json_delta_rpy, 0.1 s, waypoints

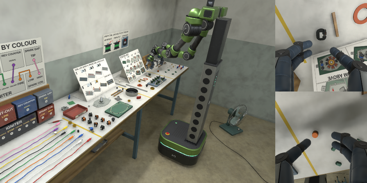R 549 -270 92, 0 0 -100, -20 -98 0, 44, tips 0 -31 145, 12 30 147, -12 31 147. L 579 -69 87, 0 1 -100, 36 93 1, 38, tips 0 28 146, 12 -27 147, -12 -27 147. Base. Camera -439 2006 914, 43 -78 -45, -85 -52 9

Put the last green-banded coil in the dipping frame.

{"right": {"position": {"x": 0.4, "y": -0.9, "z": -0.1}, "rotation": {"roll": -0.2, "pitch": 0.0, "yaw": 0.4}, "grip": 0.34, "thumb": {"thumb_x": 0.0, "thumb_y": 0.5, "thumb_z": 0.2}, "index": {"index_x": 0.0, "index_y": -0.3, "index_z": 0.2}, "middle": {"middle_x": 0.0, "middle_y": 0.1, "middle_z": -0.1}}, "left": {"position": {"x": -8.2, "y": 3.2, "z": -19.5}, "thumb": {"thumb_x": 0.0, "thumb_y": 0.3, "thumb_z": 0.0}, "index": {"index_x": 0.0, "index_y": -0.4, "index_z": 0.4}, "middle": {"middle_x": 0.0, "middle_y": 0.2, "middle_z": 0.2}}, "base": {"forward": -0.2, "left": -0.5, "turn_left": 0.0}}
